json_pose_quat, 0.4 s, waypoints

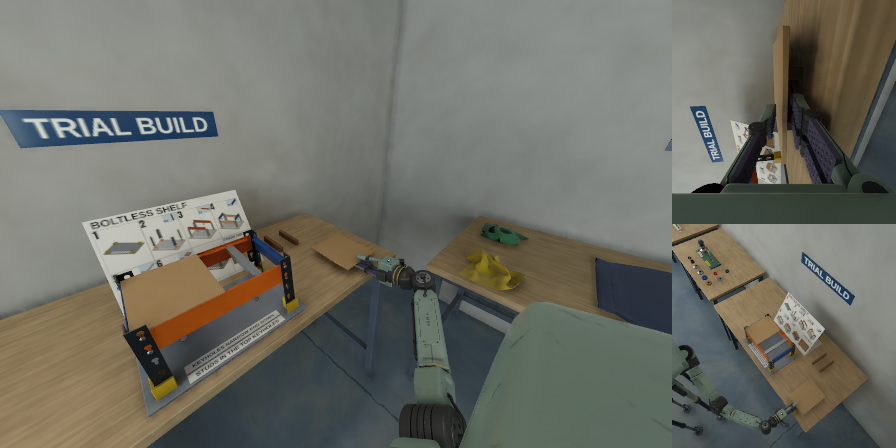R 649 -636 29, 99 0 -13, -13 0 -99, 20. Base. Head -45 26. Camera 221 -65 530, 63 -64 -44, -71 -70 0
{"arm": {"position": [0.649, -0.636, 0.029], "rotation": [0.465, -0.531, 0.531, -0.469], "gripper": 0.020}, "base": [0.000, 0.000, 0.000], "head": [-0.789, 0.454]}

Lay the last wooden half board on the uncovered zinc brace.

{"arm": {"position": [0.651, -0.636, 0.029], "rotation": [0.464, -0.530, 0.532, -0.470]}}
